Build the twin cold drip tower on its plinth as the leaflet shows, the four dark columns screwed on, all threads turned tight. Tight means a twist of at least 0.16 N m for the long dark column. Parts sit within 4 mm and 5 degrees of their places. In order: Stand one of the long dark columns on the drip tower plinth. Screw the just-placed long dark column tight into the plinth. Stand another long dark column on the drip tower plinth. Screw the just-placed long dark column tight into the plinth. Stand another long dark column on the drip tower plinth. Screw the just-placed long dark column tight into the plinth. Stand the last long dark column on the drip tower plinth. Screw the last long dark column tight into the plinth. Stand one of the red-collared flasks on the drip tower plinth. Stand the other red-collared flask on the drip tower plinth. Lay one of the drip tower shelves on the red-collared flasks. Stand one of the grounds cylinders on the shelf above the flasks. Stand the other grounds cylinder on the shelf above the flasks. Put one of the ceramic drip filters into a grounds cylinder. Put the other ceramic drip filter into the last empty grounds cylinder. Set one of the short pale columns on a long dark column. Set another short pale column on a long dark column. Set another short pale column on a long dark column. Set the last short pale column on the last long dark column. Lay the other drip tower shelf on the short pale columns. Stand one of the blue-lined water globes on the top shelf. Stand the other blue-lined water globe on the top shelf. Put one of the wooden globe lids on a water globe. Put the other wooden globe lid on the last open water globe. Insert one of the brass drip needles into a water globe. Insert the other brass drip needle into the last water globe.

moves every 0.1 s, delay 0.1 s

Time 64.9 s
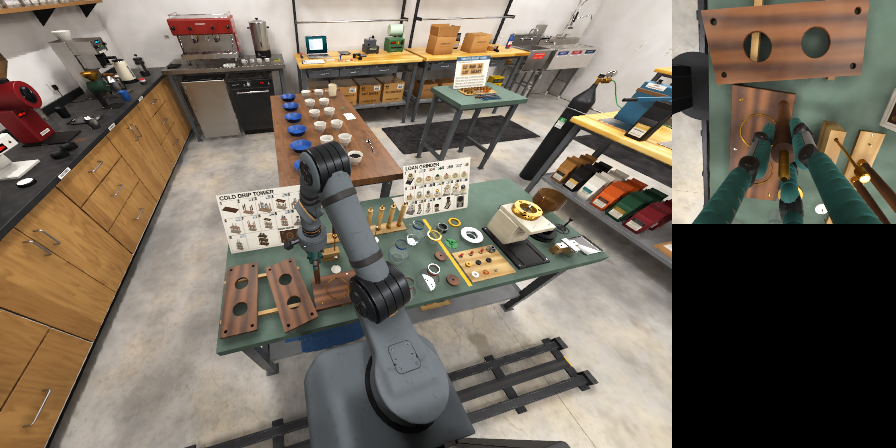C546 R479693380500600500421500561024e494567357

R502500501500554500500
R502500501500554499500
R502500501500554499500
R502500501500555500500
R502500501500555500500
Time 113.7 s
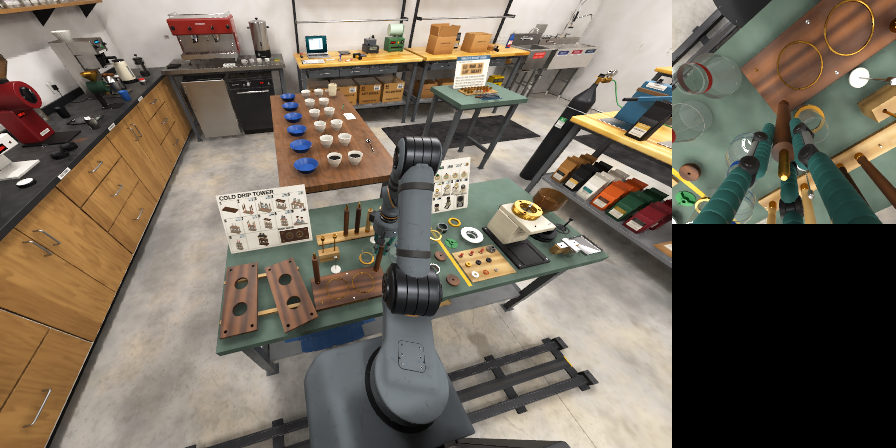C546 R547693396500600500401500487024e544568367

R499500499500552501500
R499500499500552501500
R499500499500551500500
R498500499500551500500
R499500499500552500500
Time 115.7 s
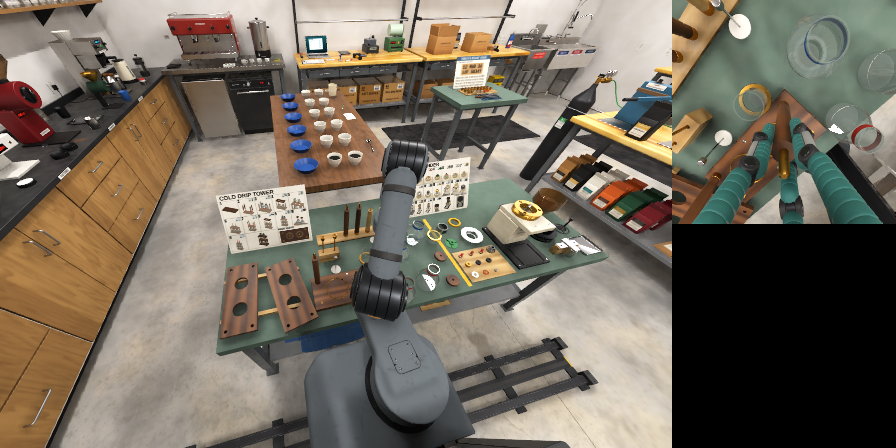C546 R547694396501600500599499515024e538569365

R499500499500471500500
R500500500500456500500
R501500500500449500500
R501500501500449500500
R500500501500448500500
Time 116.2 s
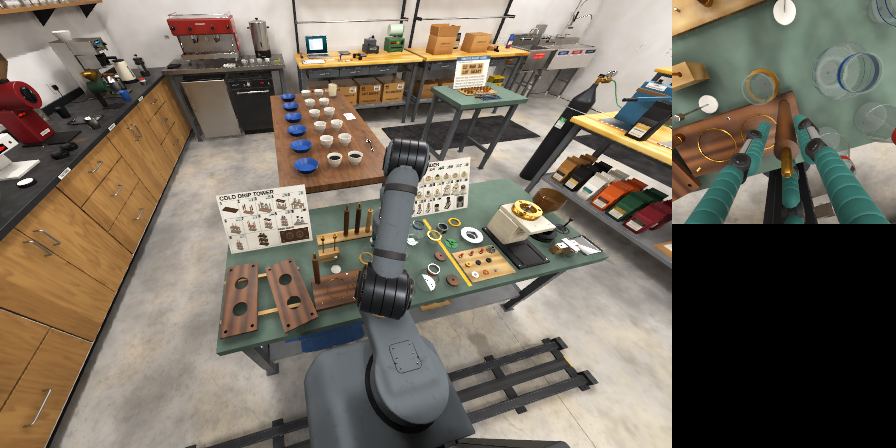C546 R547694396501600500566499576038e540569366

R500500500499448500500
R500500500499448500500
R500500500500449501500
R500500500500449501500
R500500500500448500500
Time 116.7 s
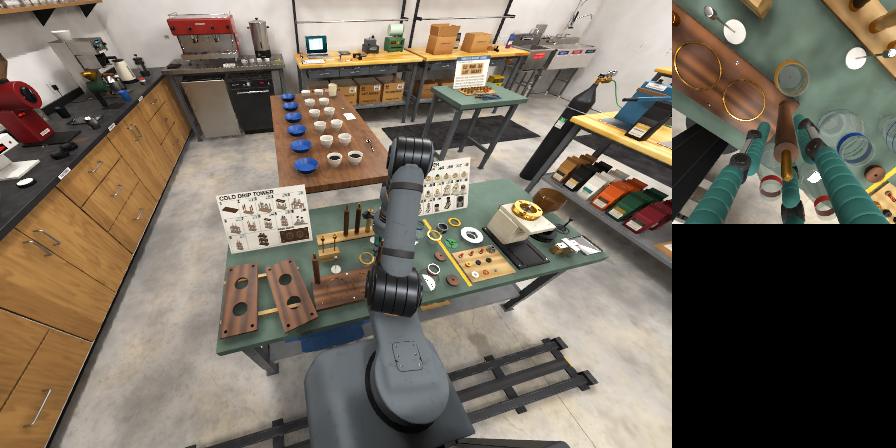C546 R547694396500600500473500596038e542568367

R500500500500448500500
R500500500500448500500
R500500500500449500500
R500500500499449500500
R500500500499448500500
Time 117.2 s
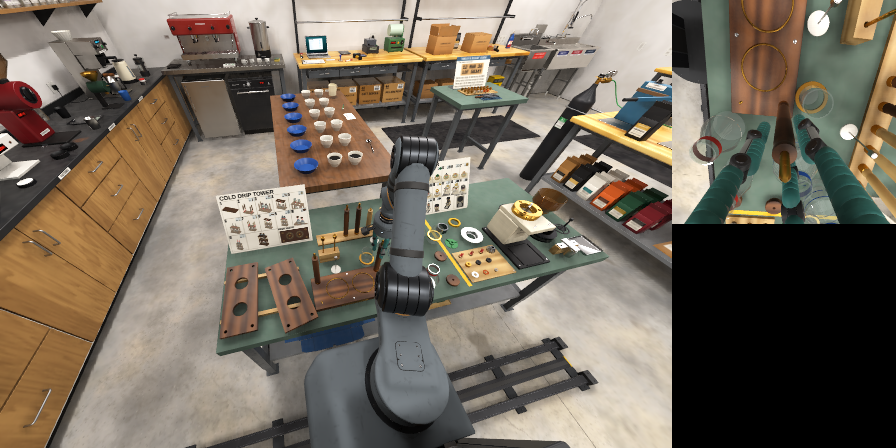C546 R547693396500600500405500530038e544568367

R500500500500448500500
R500500500500449500500
R500500500500449500500
R500500500500448500500
R500500500500448500500
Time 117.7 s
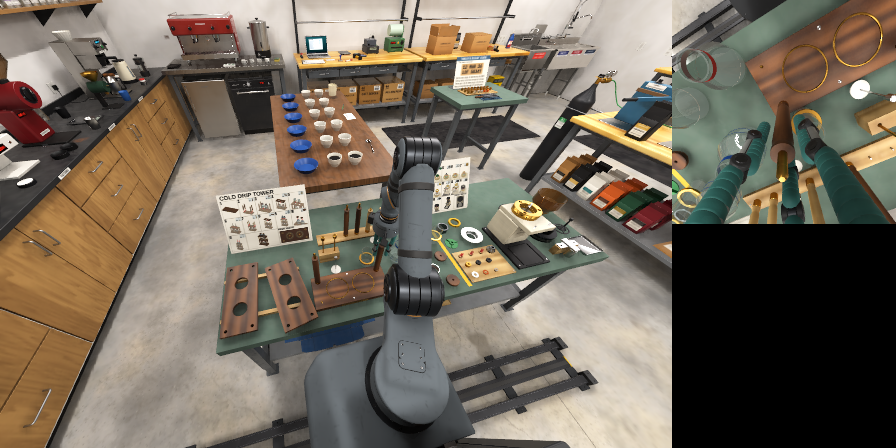C546 R547693396500600500416500445038e545568367

R500500500499449500500
R500500500499449500500
R500500500500448500500
R501500500500448500500
R500500500500448500500
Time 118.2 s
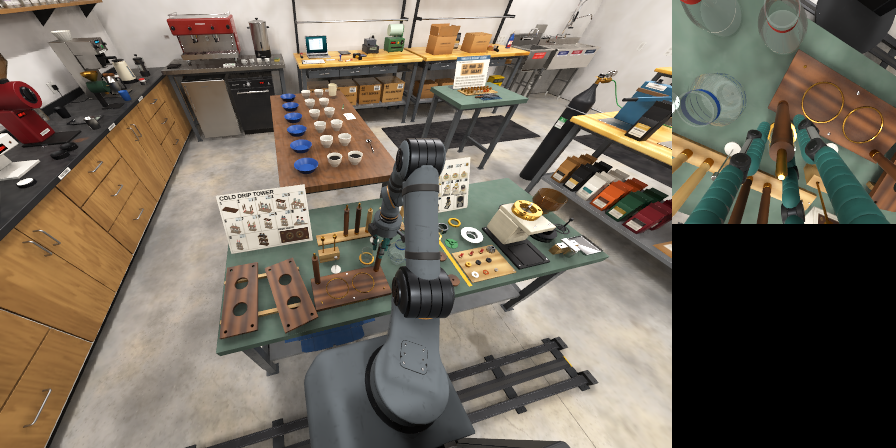C546 R547694396500600500510500400038e547569366

R500500501500448500500
R500500501500449500500
R500500500500453500500
R500500499500471500500
R500500499500490500500
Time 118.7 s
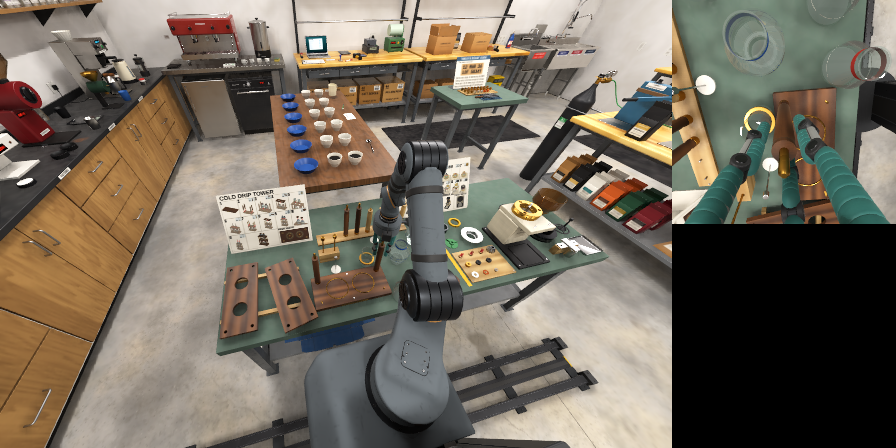C546 R547693396500600500585500447038e548569365

R500500500
hold
R500500500500501500477
R500500500500505500500
R500500500500512500500
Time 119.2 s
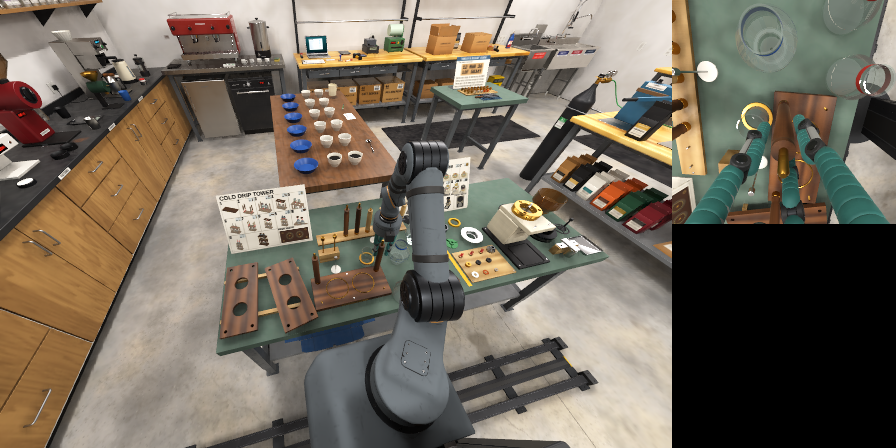C546 R547693396500600500585500448032e548569365

R500500500500527500500
R500500499500541500500
R499500499500547500500
R499500499500548500500
R499500499500548501500
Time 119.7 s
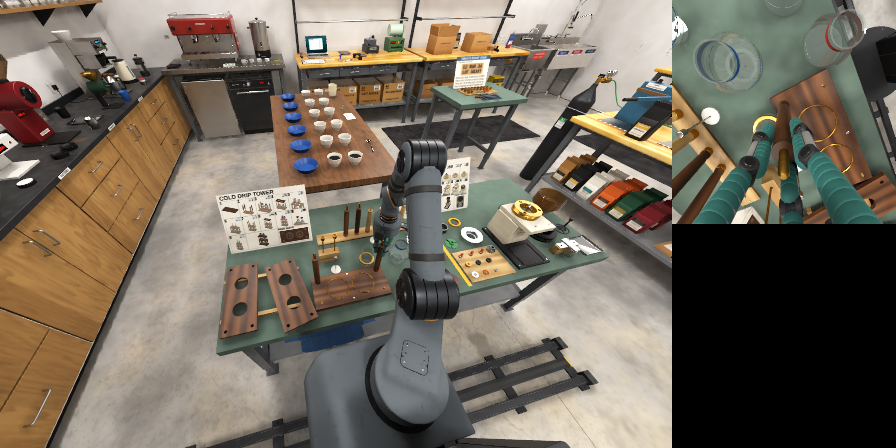C546 R547694396501600500529500404024e547569365

R499500499500548501500
R499500499500549501500
R499500499500549501500
R499500499500548501500
R499500499499548501500
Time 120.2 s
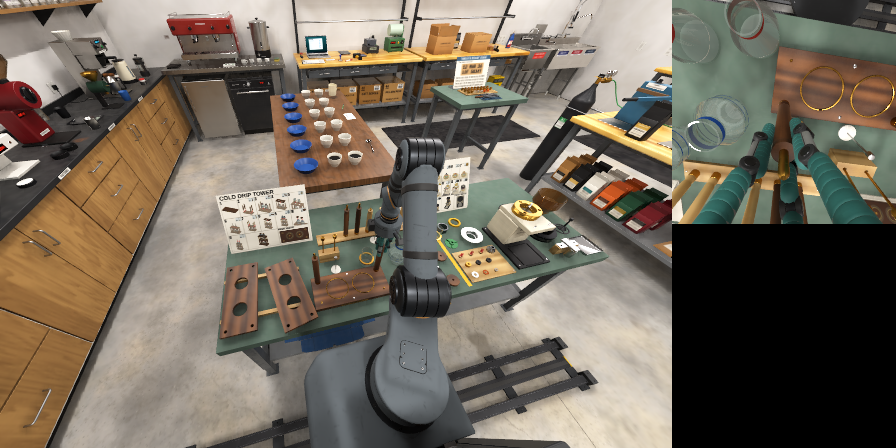C546 R547694396500600500441500419024e546568366

R499500499499548501500
R499500499500548500500
R499500499500548500500
R499500499500547501500
R499500499500540501500
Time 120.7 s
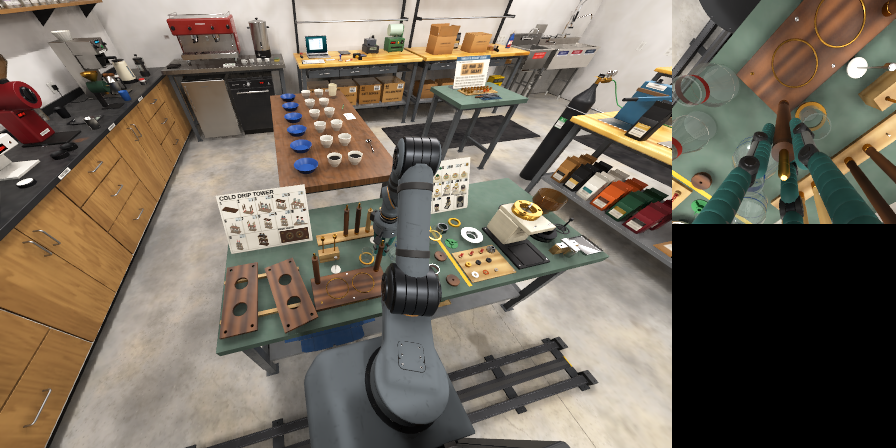C546 R547694396500600500400500497025e545568367

R499500499500533500500
R499500499500529500500
R499500499500526500500
R499500499500516500500
hold
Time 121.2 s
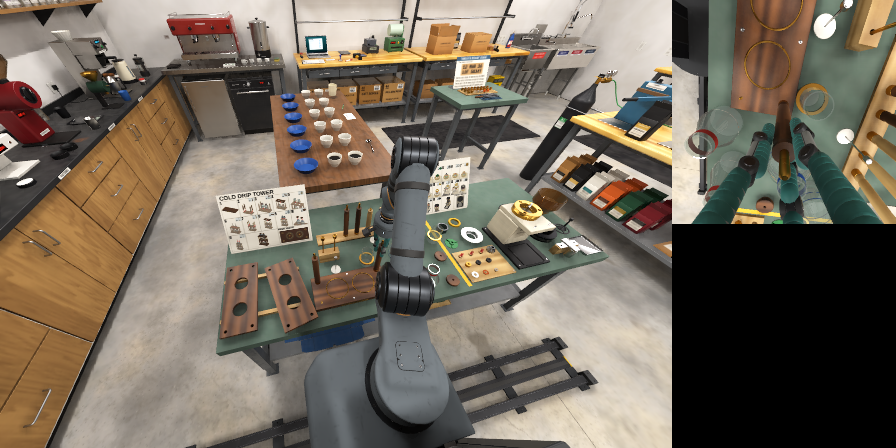C546 R547694396500600501410500544025e543568367

hold
R499500499499505501500
R499500499499512501500
R499500499500526500500
R499500499500535500500
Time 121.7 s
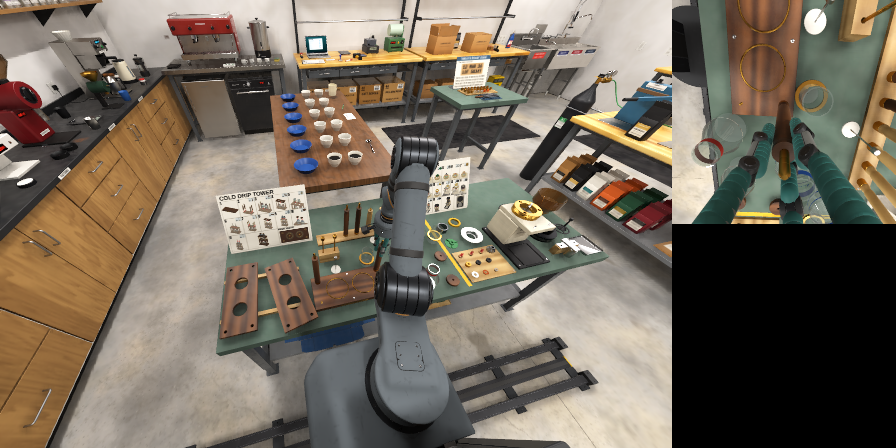C546 R547694396500600500421500562025e543568367

R499500499500524500500
R499500499500510500500
hold
hold
R499500499499500500531
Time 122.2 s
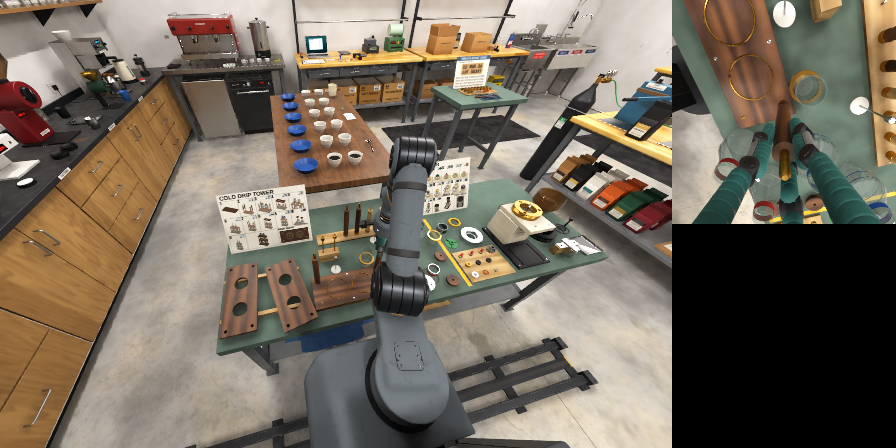C546 R547694396500600501437499578024e542568367

hold
hold
hold
hold
hold
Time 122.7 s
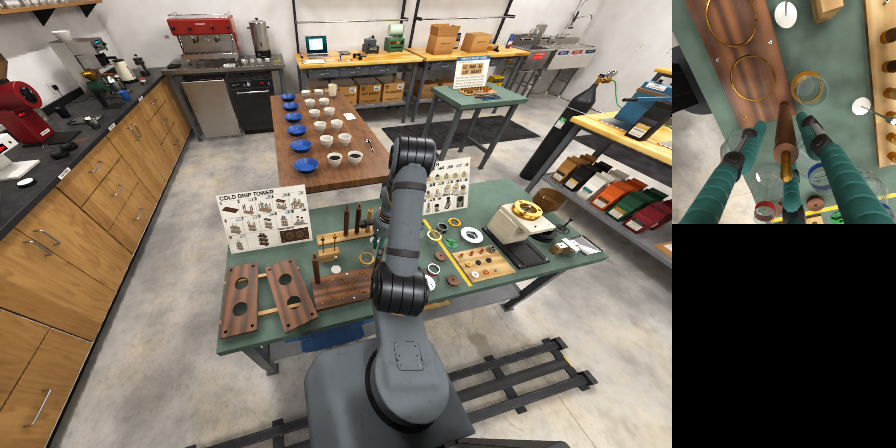C546 R547694396500600500437500578052e542568367

R500498500
R500488500
R500476500
R500466499
R500460499500499500500
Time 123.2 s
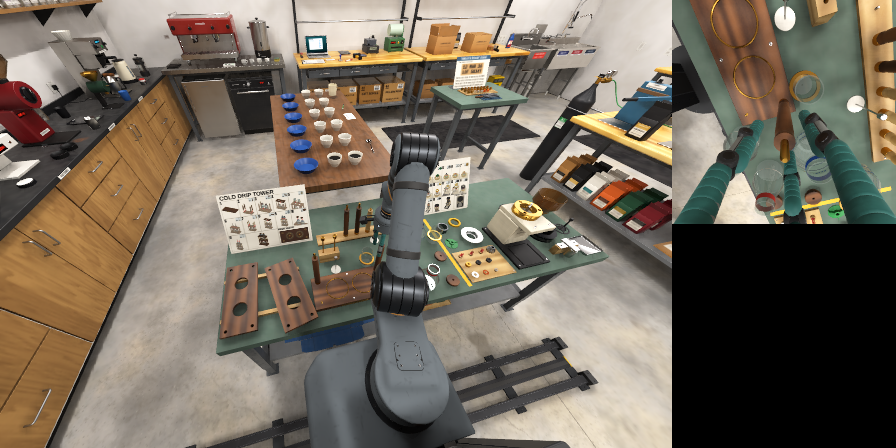C546 R547684396500600500437500578056e542562361

R500459500500497500500
R500463501500493500500
R499469504501488499500
R495474509502484498500
R489485517501482498500
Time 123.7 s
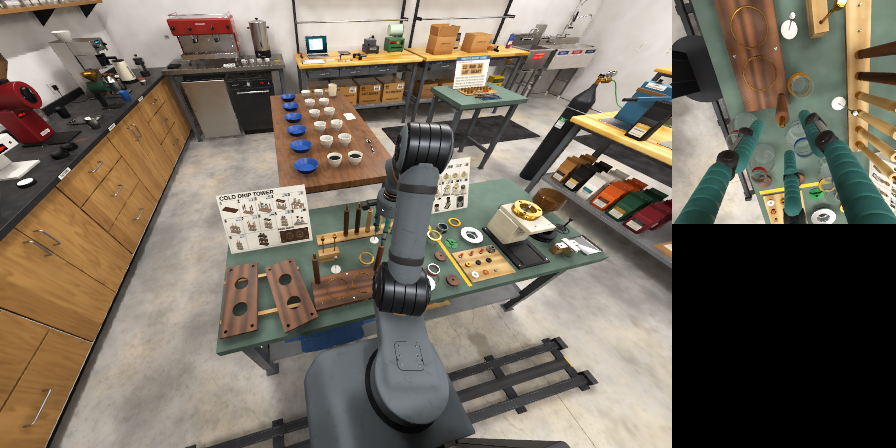C546 R545665398501600503424499565056e539553350

R484495524501481498500
R483500526502481498500
R483501526502482499500
R483500526503482499500
R483500526503481498500
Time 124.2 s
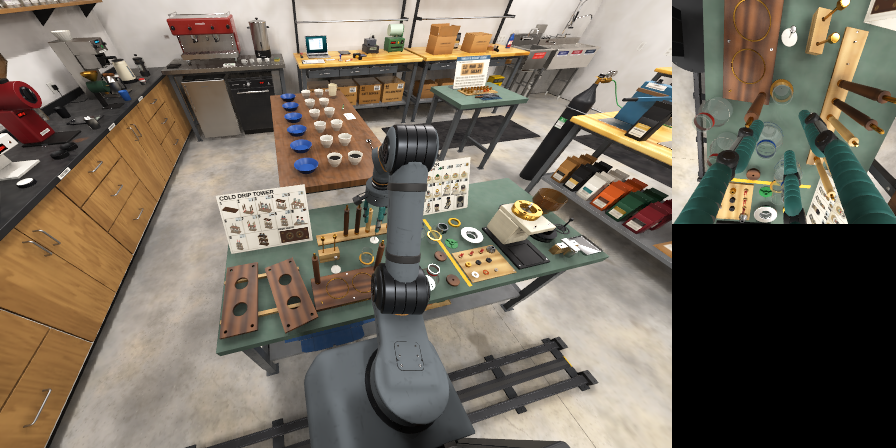C546 R537663411503600507406500535056e535557356

R483500526503481498500
R483500526503482498500
R483500526503482499500
R483500526503482499500
R483500527503481498500
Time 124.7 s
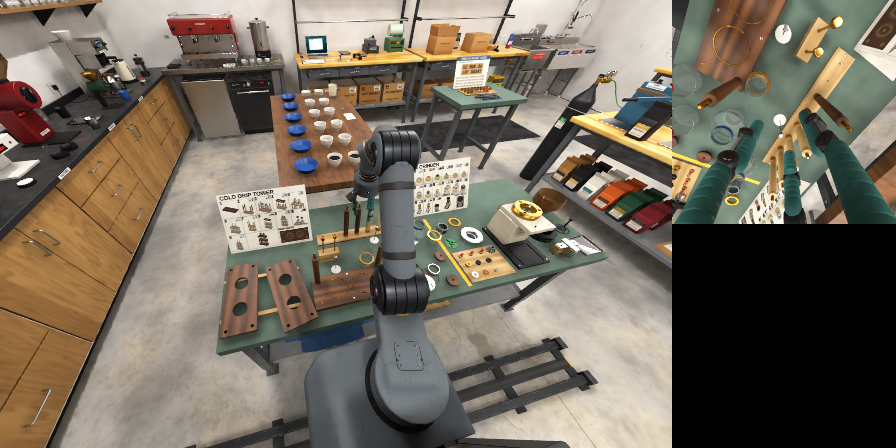C546 R528664424503599512400502504056e531562362

R482500526503481498500
R482500526503482499500
R483500526503482499500
R484502526503482498500
R484506525503482498500
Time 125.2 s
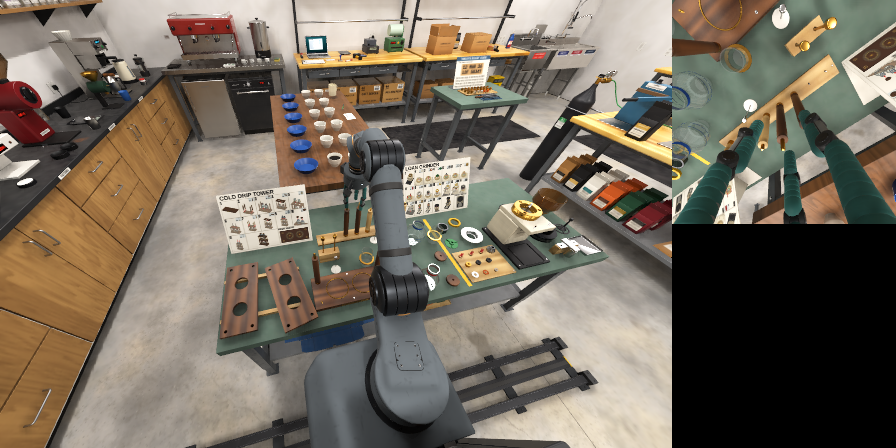C546 R518664439501599517406507465056e525573371

R486512522503482499500
R490517517503484499500
R496517511502488499500
R499513506502491500500
R500507503502495500500
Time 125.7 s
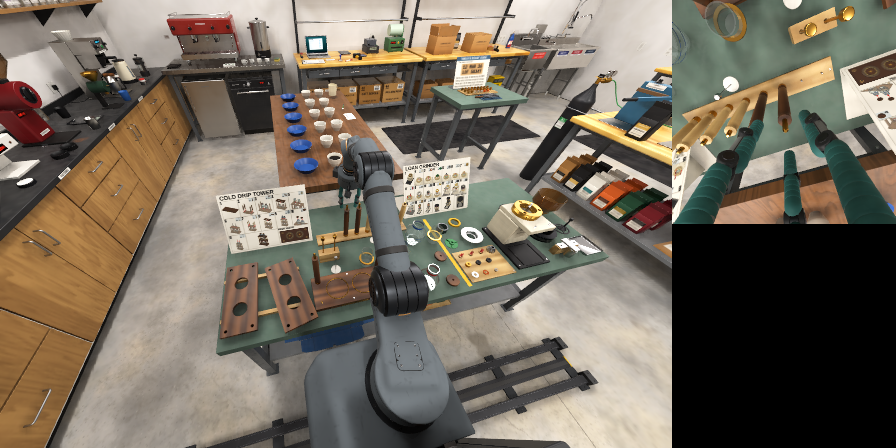C546 R513672447498598520419510442056e524582376

hold
hold
hold
R500511503
R500522505
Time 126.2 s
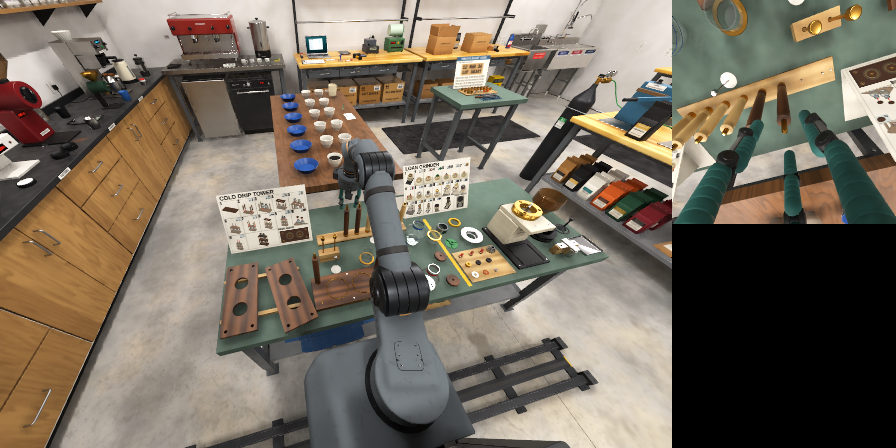C546 R513674448498598521420511441056e524583377

R499529507
R499531508
R499532507
R499532507
R499527506
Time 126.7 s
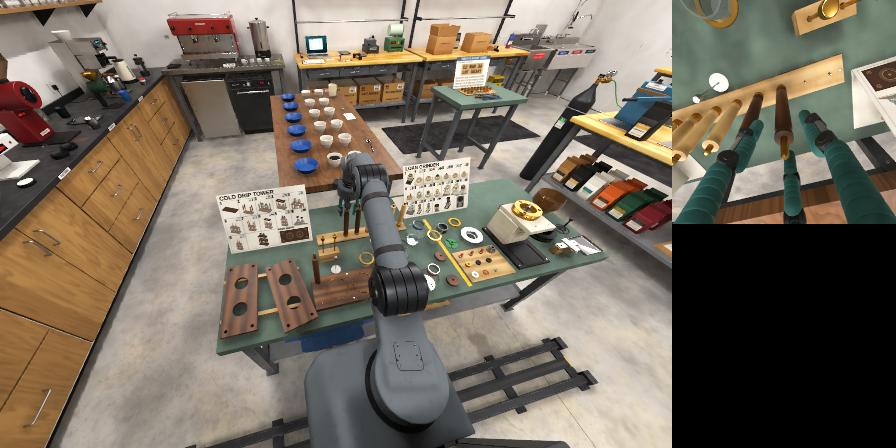C546 R512691451498598520420510441056e523597382

R500521505
R500511503
hold
R500500500
hold
